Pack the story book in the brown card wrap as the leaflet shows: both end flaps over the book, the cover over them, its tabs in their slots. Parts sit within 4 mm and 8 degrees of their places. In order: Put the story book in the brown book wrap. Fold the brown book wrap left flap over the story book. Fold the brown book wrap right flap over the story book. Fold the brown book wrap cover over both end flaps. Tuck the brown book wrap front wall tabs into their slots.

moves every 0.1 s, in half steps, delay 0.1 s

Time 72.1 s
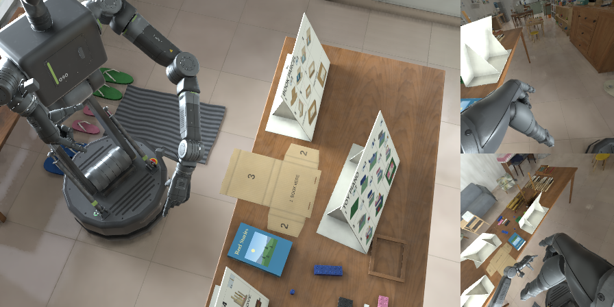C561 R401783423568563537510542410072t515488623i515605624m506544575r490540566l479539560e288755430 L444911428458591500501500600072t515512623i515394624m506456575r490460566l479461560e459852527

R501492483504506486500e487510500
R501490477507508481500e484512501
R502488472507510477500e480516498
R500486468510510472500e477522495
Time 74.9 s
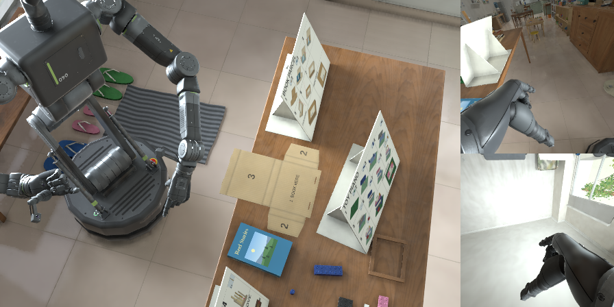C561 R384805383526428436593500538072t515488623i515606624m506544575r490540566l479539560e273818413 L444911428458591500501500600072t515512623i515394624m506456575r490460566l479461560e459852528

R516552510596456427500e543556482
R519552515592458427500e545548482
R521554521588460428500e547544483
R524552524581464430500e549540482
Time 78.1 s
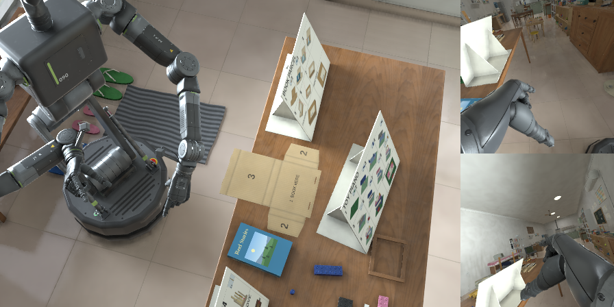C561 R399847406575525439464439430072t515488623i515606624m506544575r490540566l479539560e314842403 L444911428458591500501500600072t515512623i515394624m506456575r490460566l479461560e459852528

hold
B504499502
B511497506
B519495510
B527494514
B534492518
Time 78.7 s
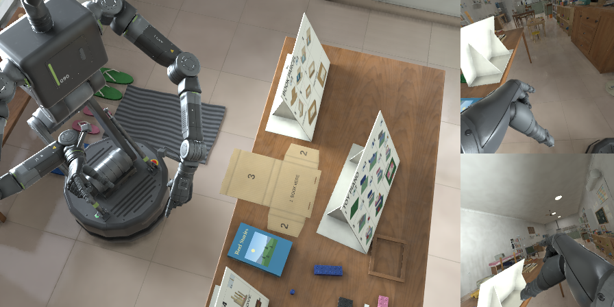C561 R402846404576525440465438430072t515488623i515606624m506544575r490540566l479539560e318842399 L447910426458591499499500600072t515512623i515394624m506456575r490460566l479461560e461852526

B541490522
B547489525
B554488528
B558487530
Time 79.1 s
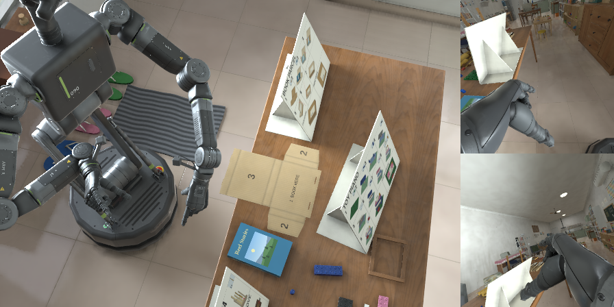C561 R419846393580525445469439427072t515488623i515606624m506544575r490540566l479539560e334842384 L462911418458591497494500600072t515512623i515394624m506456575r490460566l479461560e470852518

B561486532
B564485534
B566485534
B567485534
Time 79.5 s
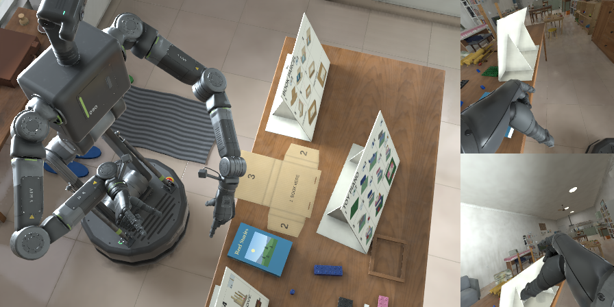C561 R446847379584525452476439425072t515488623i515606624m506544575r490540566l479539560e362842362 L486911407458591494485500599072t515512623i515394624m506456575r490460566l479461560e485852508

B567485535
B564486534
B562486533
B558487530
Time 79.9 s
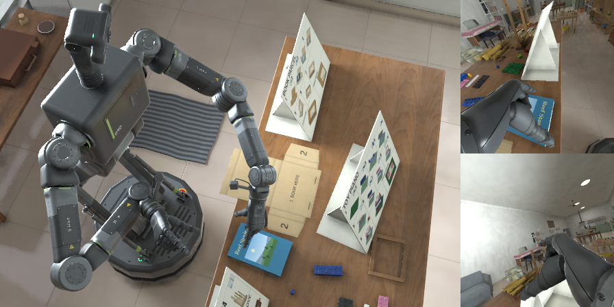C561 R476847366588525461483439423072t515488623i515606624m506544575r490540566l479539560e394843341 L513911398459591490475500597072t515512623i515394624m506456575r490460566l479461560e502852499

B553488528
B549489526
B543490523
B536491519
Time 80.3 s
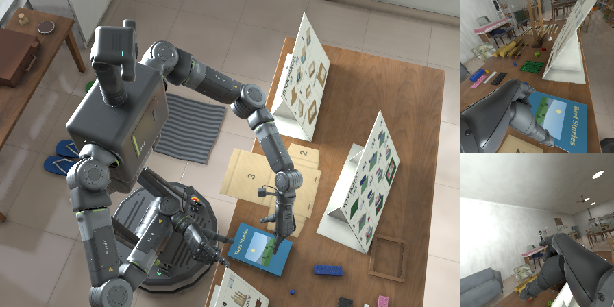C561 R502847358591525468490439422072t515488623i515606624m506544575r490540566l479539560e422843326 L536911393460591486467500594072t515512623i515394624m506456575r490460566l479461560e517852492

B529493515
B522495511
B513497507
hold
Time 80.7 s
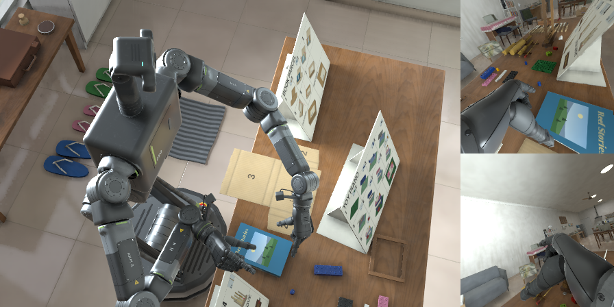C561 R517847354593525472493439421072t515488623i515606624m506544575r490540566l479539560e439843319 L550911390460591484463500593072t515512623i515394624m506456575r490460566l479461560e526852489

hold
hold
hold
hold
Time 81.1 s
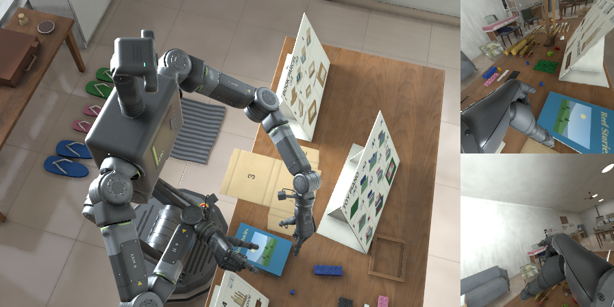C561 R518846354593525473494439421072t515488623i515606624m506544575r490540566l479539560e440843318 L550910391461591484462500593072t515512623i515394624m506456575r490460566l479461560e526852489

hold
R500498502
hold
hold
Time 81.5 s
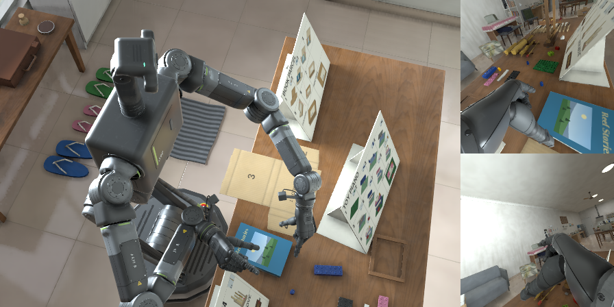C561 R518847353593525473494439421072t515488623i515606624m506544575r490540566l479539560e440842318 L551911391461591484462500593072t515512623i515394624m506456575r490460566l479461560e526852488

hold
hold
E499503
E493519
E483548
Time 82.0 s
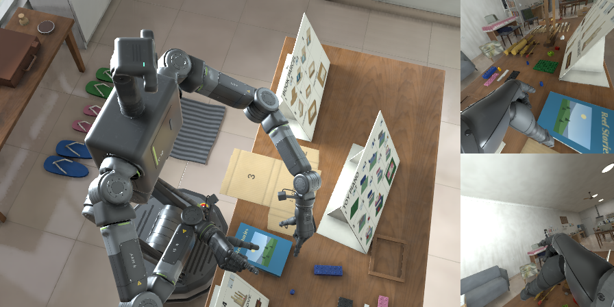C561 R518847354593525473494439421072t515488623i515606624m506544575r490540566l479539560e440842318 L551911391461591484462500593072t515512623i515394624m506456575r490460566l479461560e526852489

E470584
E459614
E452634
E450638
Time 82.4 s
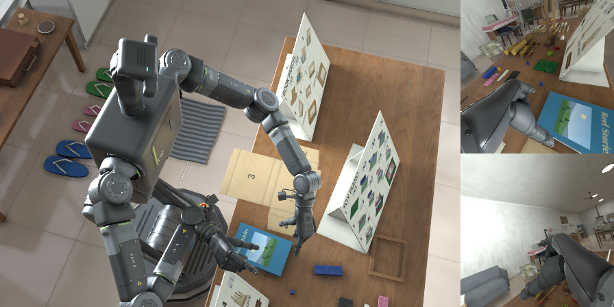C561 R518847354593525473494439421072t515488623i515606624m506544575r490540566l479539560e440842318 L551911391461591484462500593072t515512623i515394624m506456575r490460566l479461560e526852489

E454627
E464601
E477565
hold
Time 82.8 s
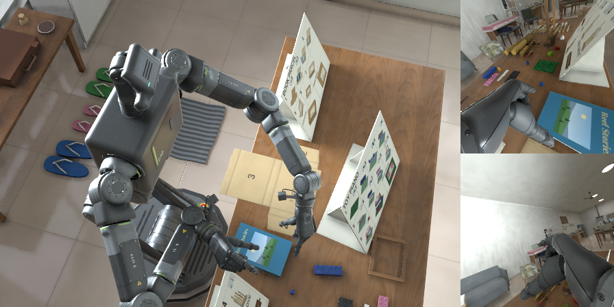C561 R518847354593525473494439421072t515488623i515606624m506544575r490540566l479539560e440842318 L551911391461591484462500593072t515512623i515394624m506456575r490460566l479461560e526852489

hold
hold
hold
hold
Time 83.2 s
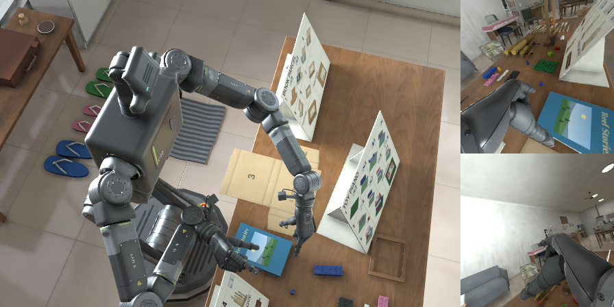C561 R518847354593525473494439421072t515488623i515606624m506544575r490540566l479539560e440842318 L551911391461591484462500593072t515512623i515394624m506456575r490460566l479461560e526852489

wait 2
Re487520505
Re472540511
Re461554518
Re458556523
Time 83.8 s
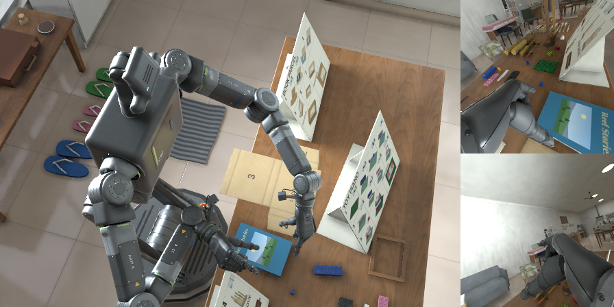C561 R518847354593525473494439421072t515488623i515606624m506544575r490540566l479539560e438846319 L551911391461591484462500593072t515512623i515394624m506456575r490460566l479461560e526852489

Re459556527
Re459558533
Re460558537
Re461560541
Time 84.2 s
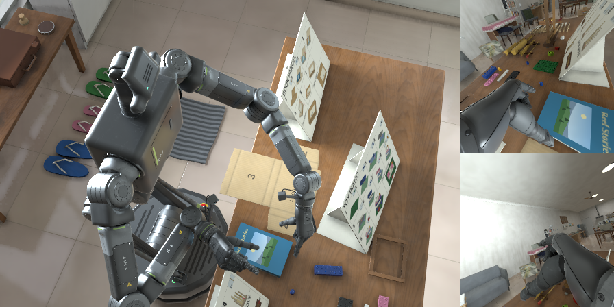C561 R518847354593526473494439421072t515488623i515606624m506544575r490540566l479539560e430857323 L551911391461591484462500593072t515512623i515394624m506456575r490460566l479461560e526852489

Re460560547
Re462562555
Re462560561
R499498504e464560569
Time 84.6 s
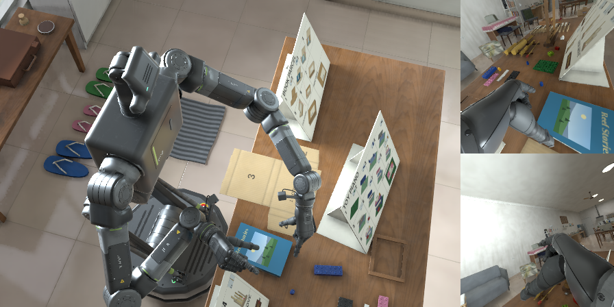C561 R518847354593526473494439421072t515488623i515606624m506544575r490540566l479539560e422868332 L551911391461591484462500593072t515512623i515394624m506456575r490460566l479461560e526852488

Re465558575
Re468556584
Re470554588
Re481536565
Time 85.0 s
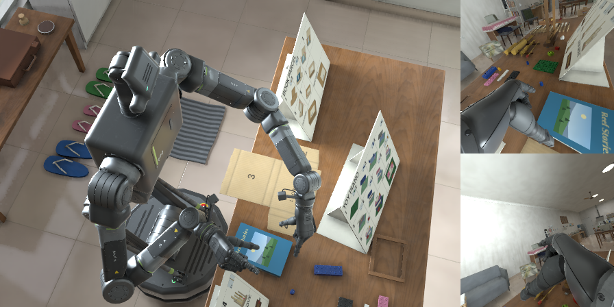C561 R518847354593526473494439421072t515488623i515606624m506544575r490540566l479539560e414880346 L551911391461591484462500593072t515512623i515394624m506456575r490460566l479461560e526852488

hold
R498496500
hold
hold
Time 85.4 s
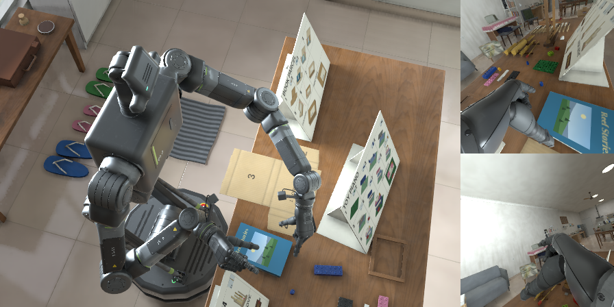C561 R518846354593525473494438421072t515488623i515606624m506544575r490540566l479539560e412884354 L551911391461591484462500593072t515512623i515394624m506456575r490460566l479461560e526852488

R500504506500500502500
R505526530505500513500t500506501i500495501 L500504502t500494501i500505501
R512552555511498526500t500511501i500489501 L501510504t500489501i500511501
R513572567513498534500t500512501i500488501 L501516504t500488501i500512501
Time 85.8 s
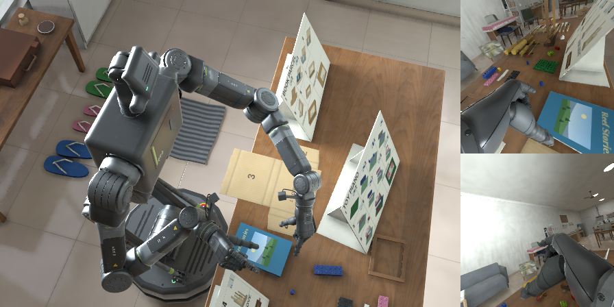C561 R518848355592528473495439421070t515489623i515604624m506544575r490540566l479539560e412885355 L551911391461591484462500593070t515511623i515396624m506456575r490460566l479461560e526852488

R508580564513498536500t500509500i500493501e512520549 L501516506t500491500i500506501
R498588556516498537500t500505500i500494499e502516543 L501516504t500495500i500506499
R492592549516498537500t500505500i500495500e495512536 L501514504t500495500i500505500m500500499
R485594541516498537500t500518500i500482500m500500497r500500498l500500498e488510534 L500514502t500482500i500519500m500500497r500500498l500500498
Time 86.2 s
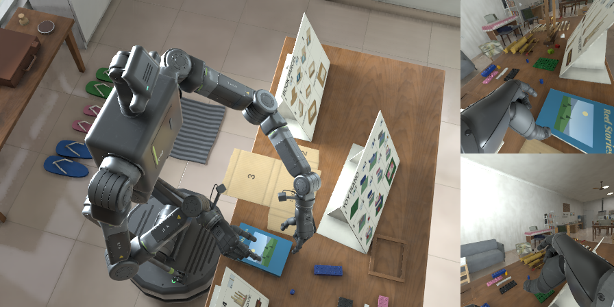C561 R519867369581554478512448415049t515503624i516590625m506544575r490540566l479539560e414889365 L551915391461591484462500593049t515497624i516410625m506456575r490460566l479461560e525854488

R482596535516498537500t500503500i500498500m500500499r500500499l501500500e484506529 L501514504t500496500i500502500m500501500r500500499l501500500
R477598533516498537500t497497499i499504499e481504523 L501516504t497503499i499496499r500500501
R474600529516498537500t498491499m500500501r500500501l500500501e478502520 L503516503500498500500t498509499m500500501r500500501l500500501
R471600526515498535500t499495499i500504499m500500501e480502517 L503516503t499505499i500496499
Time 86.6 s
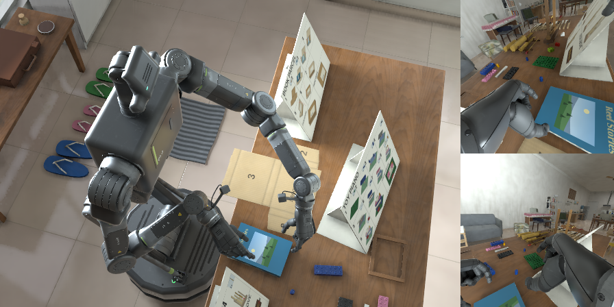C561 R514887375565574485525460412043t514507624i515587625m506544573r490540566l479539559e411890371 L552918392461591484462500593042t514492624i515413625m506457574r490460566l479461560e524855487

R470600520517498535500e481502515 L500514502
R470594520517498535500e487502514 L500516502
R469590518517498537500e493502512 L500516502
R474584521516498537500t501500500e501502514 L503516503t501501500
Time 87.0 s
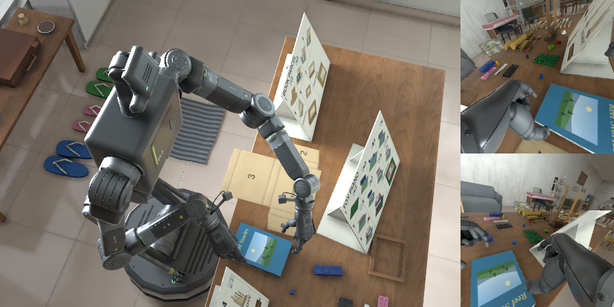C561 R508907380546589494533476409047t514504623i515589624m506544574r490540566l478539560e407891374 L552921392461591484462500592046t514495623i515411624m506456574r490460566l478461560e523856486

R477580522517498535500e508504516 L503514503
R484568525517498535500 L503514503t501500500
R488558526516498533500 L501516504
R494532518510498522500
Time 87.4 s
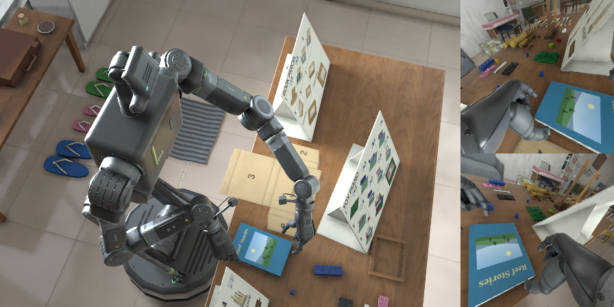C561 R503922384523597504538494408047t515504623i515589624m506544574r490540566l478539560e408891377 L553925393461591484462500592047t515496623i515411624m506456574r490460566l478461560e522858484

R498512509504500509500
hold
hold
hold
hold
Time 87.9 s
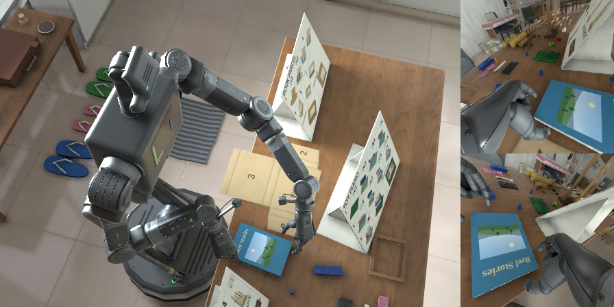C561 R502926386516598507539500408047t515504623i515589624m506544574r490540566l478539560e411892379 L553926393461591484462500592047t515495623i515411624m506456574r490460566l478461560e522858484

hold
R500500498 L500500500
R499500496
L500498498
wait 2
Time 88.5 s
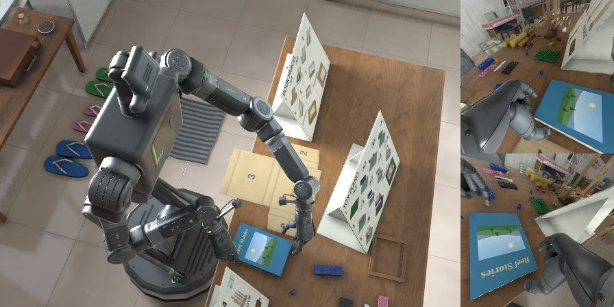C561 R502926385516598507539500408047t515504623i515589624m506544574r490540566l478539560e410892379 L553926393461590484462500592047t515495623i515411624m506456574r490460566l478461560e522858483

hold
R500514502 L499516502500498498500
R501532504500500502500 L497532503
R503540503 L494542501
R505534503 L494534500
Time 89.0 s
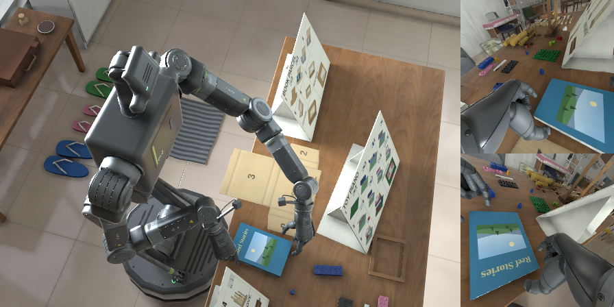C561 R502929385516598507539500408047t515504623i515589624m506544574r490540566l478539560e410892379 L553929393461591483461500592047t515495623i515411624m506456574r490460566l478461560e521859483

R509518502e510500491 L487522499
R513506503e518500483 L485508500
R517498504e524498480 L481500499
R517498504e525498484 L482498500
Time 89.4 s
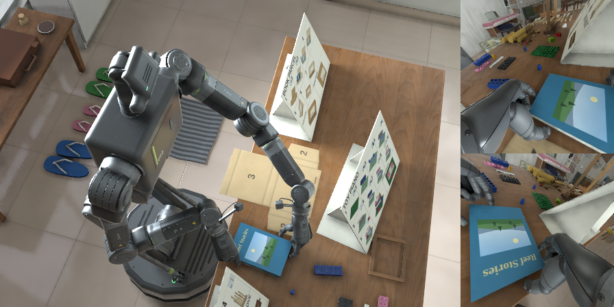C561 R504933386516599507539500408047t515504623i515589624m506544574r490540566l478539560e412892378 L551933393462591483461500592047t515495623i515411624m506456574r490460566l478461560e518862481

R517498502 L482498500
R517498502t497500500 L481498499
R513498503t499501500 L483498498t497500500
Lt498500500
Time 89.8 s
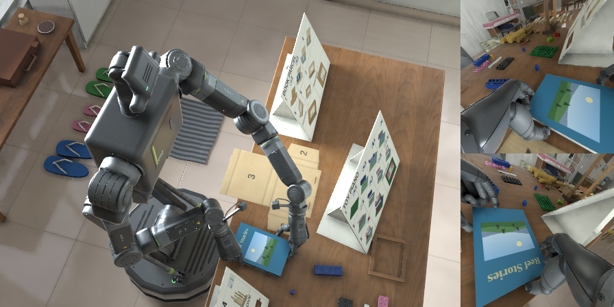C561 R507933386515599507539500408050t511503623i514591624m506544574r490540566l478539560e416892376 L548933393462591483460500592048t514496623i513408624m506456574r490460566l478461560e518862483

Rt504502500i502497500 L489500499i503505501
Rt505503500i502496501 Li503506501
Rt506503500i503496501 Li504507501
R507490502t506503500i503495501 L489492499t501500500i504508501
R509476502t507503500 L487478499i505509501
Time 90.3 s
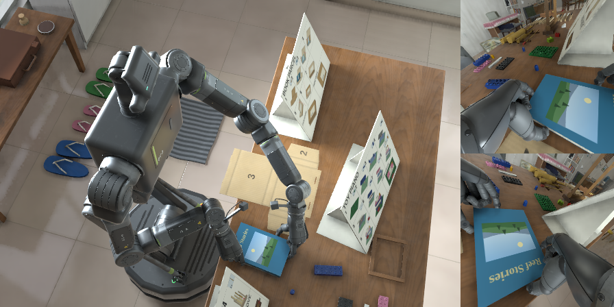C561 R507933386515599507538500408050t509503623i514592624m506544574r490540566l478539560e417892377 L548933392462591483460501592049t512496623i513407623m506456574r490460566l478461560e519862484

R513462503500498498500t507504500i503494501 L486464501t502500500
R515452502500496498500 L487458505500500502500i505510501
R518456506499490496500i503494500 L492464516500494502500t503499499i506511501e520482540
R523466511501482496500t506506499 L498474532499486502500t502499499i506513501
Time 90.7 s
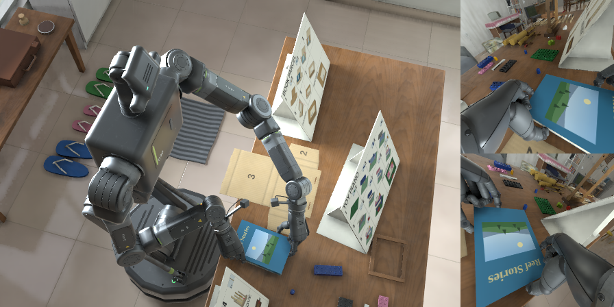C561 R508928387514599507540501408050t510502623i514591624m506544574r490540566l478539560e418892377 L548927393463591483458500591050t512496623i513406623m506456574r490460566l478461560e521860488

R531478515501476498500t505507499i504494500 L499486546499480502500t501499499i506514501
R535486516501472498500t504507500 L500494551499478502500t500499500i506515501
R537490517500470498500t504507500i504493501e523494476 L499498554500476502500t499498500
R538492519501468496500t504508500e524492473 L500500558500474502500t499498501i506516501
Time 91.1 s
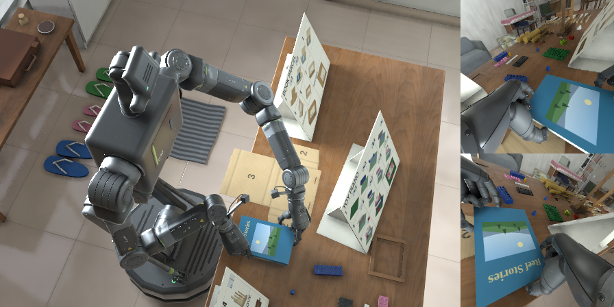C561 R511925389513599509551501414050t510503623i514591623m506544574r490540566l478539560e420892375 L551925401466591477446501584049t512496622i514407623m506456574r490460566l478461560e523858500

R541492523501466496500t503509500i504493501 L498498558499472502500t499498501i505516501
R543492524501466498500 L498498556499472502500i505517501
R546490526501464498500t503509499 L498498556499472502500
R548490527501462498500t504510499i504492501 L496498559498470500500
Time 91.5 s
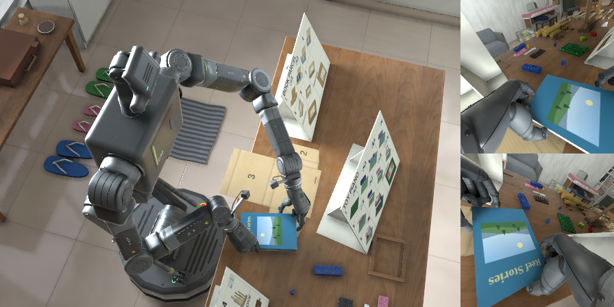C561 R518926394511599511570501428050t508502623i515591624m506544574r490540566l478539560e424890370 L554925414472591470428500569048t510496623i515410624m506456574r490460566l478461560e521857513

R550490529503462495500t504510499 L494498557498470500500
R551490532503462495500t504510499i504491501 L493498555498470500500
R552490534503460497500i504490501 L493498553499470502500
R554490536503460497500 L493498553497468503500
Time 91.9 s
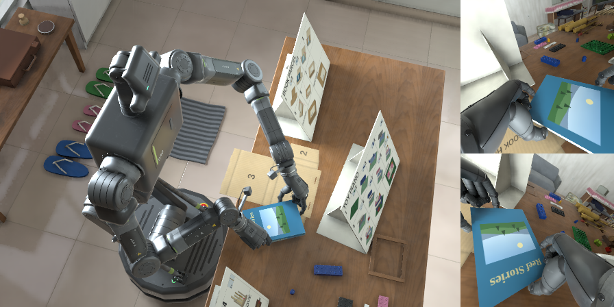C561 R526926399508599514584501446049t506504623i515592624m506544574r490540566l478539560e431889367 L556925428480591464413501550047t510496623i515411624m506456574r490460566l478461560e514861525

R557490537503460497500t505510500i504489501 L492498551496468501500
R556492542503460497500i504488501 L492498549498468500500t500497500e461514541
R556490544503460497500 L491498548498468500500
R557490546503458497500i504488501 L493496545498468500500
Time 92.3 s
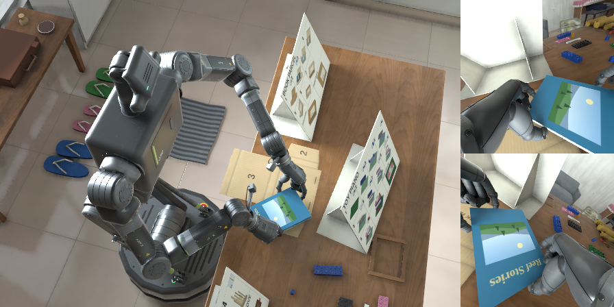C561 R535926404504599515595501469048t506504623i515591624m506544574r490540566l478539560e439886365 L557925440489591460404500527046t509495623i515411624m506456574r490460566l478461560e505864534

R557490548503458497500e565474494 L493496545496468501500t501498500i505513500
R556490550503460497500i504488500e565472498 L494494541496468501500
R556490552503460497500t506512499 L493496539496468501500
R554490552503460497500 L493496537498468499500
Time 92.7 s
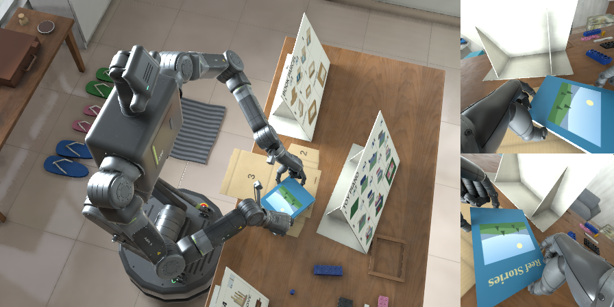C561 R544926411500599516600501493048t506504623i515589624m506544574r490540566l478539560e451882364 L557925451499591458400500503046t509495623i515412624m506456574r490460566l478461560e498866540

R552490553503462497500 L492496535498470499500
R550490553503462497500 L493496531498472499500i506512501
R551490555504464499500i503488500 L495498528498472500500
R549494556504464499500t506512499 L494500524498472500500i505511501e482510502
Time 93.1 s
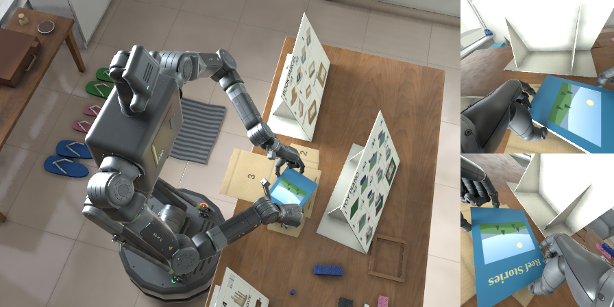C561 R554926419496599515599501516047t506505623i515590624m506544574r490540566l478539560e462876367 L557925461509591459402501480046t509495623i516411624m506456574r490460566l478461560e491868543

R545498557506466499500 L495502522496474501500
R543500555505468497500 L497504519498476499500
R538498554503470497500 L496504517498478499500i504512500
R536498553503470497500t507511500e559454547 L497504513498478499500
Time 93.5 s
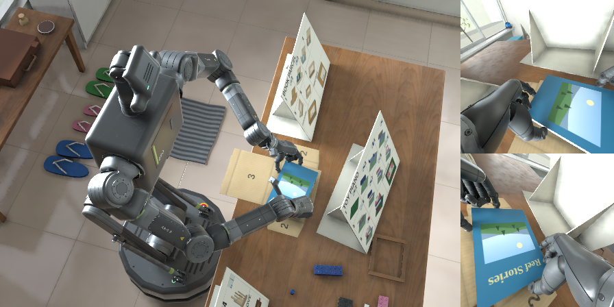C561 R562928426493599515593502536047t506505623i515590624m506544574r490540566l478539560e473870373 L557927468517591462408501461046t509495623i516411624m506456574r490460566l478461560e487870544

R526498545504476499500i504487501e549458539 L496502507496484499500
R515494533 Lt502498501
Li504511500
hold
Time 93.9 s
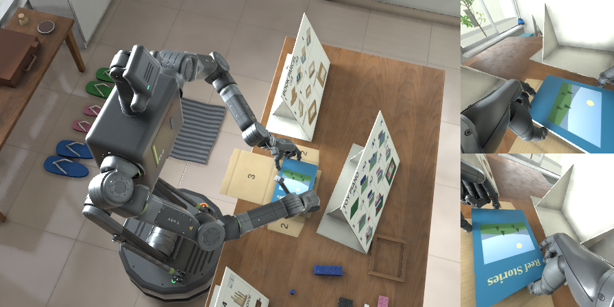C561 R567928431491599514589501546048t507504623i515589624m506544574r490540566l478539560e481863380 L557928472521591464413500451046t509495623i516411624m506456574r490460566l478461560e484872544

Ri503488500
hold
R497492519502496500500t507513500
R497496519 L498498484
R497504519 L500504485t502498500
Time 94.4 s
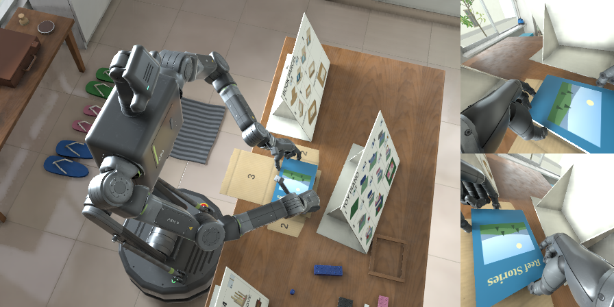C561 R567928431491599514589501546048t507504623i515589624m506544574r490540566l478539560e481863380 L557928472521591464413500451046t509495624i515411624m506456574r490460566l478461560e484872544

R497510519t508513500e507494513 L500512485
R497510519e509492512 L499512486
R496508517e509492510 L498510484498504499500
R497506519e507494513 L498508484i503510500
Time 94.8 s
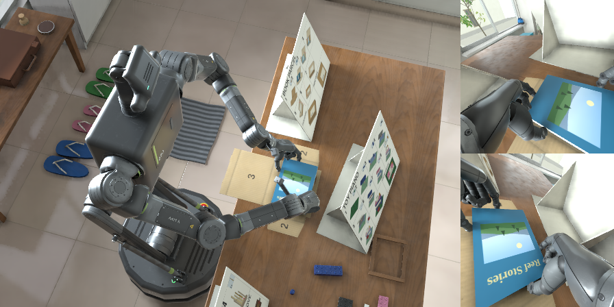C561 R567931431491599514589501546048t508504623i515589624m506544574r490540566l478539560e482862381 L558931472521591464413500451046t509495623i515411624m506456574r490460566l478461560e484872543

R497502519t507514500e507494513 L498506484t502498500
R497498519i504489499
hold
Rt506514500
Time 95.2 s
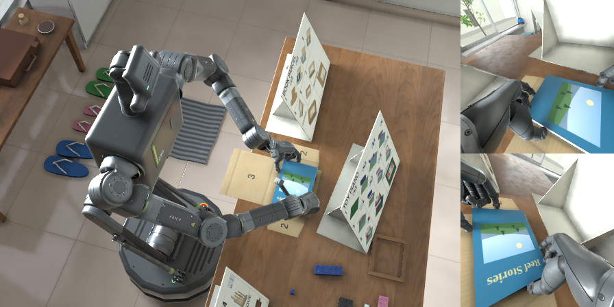C561 R567933431491599514588501547048t508503623i515589624m506544574r490540566l478539560e483861382 L558933472521591464413500451046t509495623i515411624m506456574r490460566l478461560e484873542

hold
Rt508513501i503491502 Lt504499501i504509502
R496494516t508506503i503498504 L497494488t504506502i504502504
R498494509t509502503i503502504 L497494495t505508502i505498504
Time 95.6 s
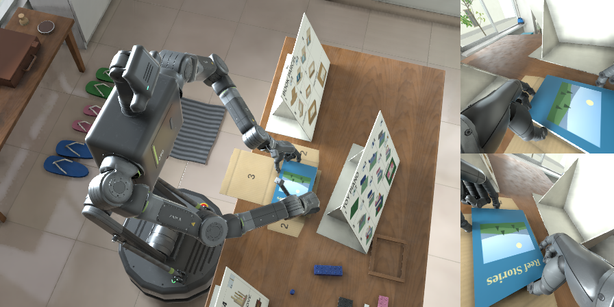C561 R567933431491599514588502547049t508503623i515589624m506544574r490540566l478539560e483861382 L558933472521591464413500451047t509495623i515410624m506456574r490460566l478461560e484873542

R497496503t510502503i503504503e503494495 L496496501t506506501i505498502
R499496496t512503502i502504500e504490491 L495496505t504504500i504501501
R500496494t511503501i501504499e504490491 L496496507t502503500i503501501
R500496492t507501500i499506498e504492491 L496494509i502500500
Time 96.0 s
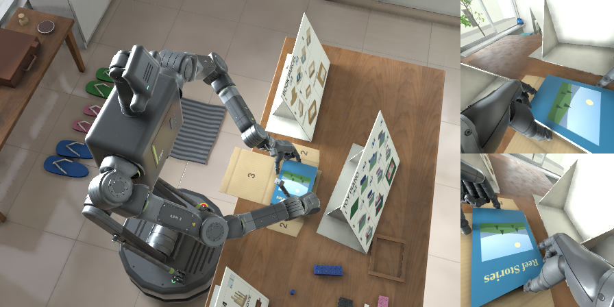C561 R568932430491599515588501548053t515500626i518592628m506544574r490540566l478539560e484860381 L557932473521590463412500452058t516504625i518404627m506456574r490460566l478461560e483872543

R500482485t500505501i497502500m500500499r500500499l501500499e503488479 L494482518i502500500
R502464475t498512501i498493501m500500497r500500497l501500497e503482464 L492464525t499500500i498495499
R505450464498504500500t498525499i499477501 L490444527500512500500t500494500i496492498
R506446459497508505500t500538494i501461497m500500497r500500497l500500497 L491428521500528498500t500491499i496492498
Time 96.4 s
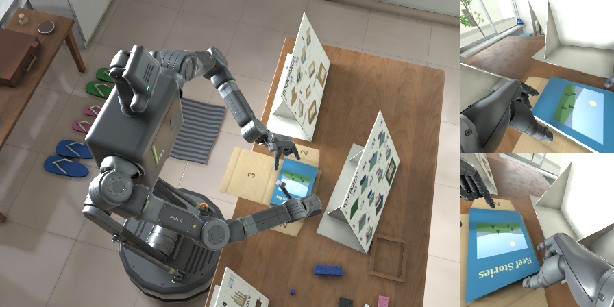C561 R569928427491598515588501548043t517508627i516589628m506544572r490540564l479539558e485858377 L556928476521590462412500452060t515505625i519404627m506456574r490460566l478461560e483869547

R507442455496512507500t499485498i499516497m500500503r500500502l500500502 L489424513501538496500t500491497
R505440453494512508500t499478499i499525497 L484428504499542496500t500492492i499498499e522414556
R502442452493514506500t499477496i499521496m500500503 L484436496500542498500t500490486
R502442452493514506500t500501489i500499494 L485440491500542498500t500490485
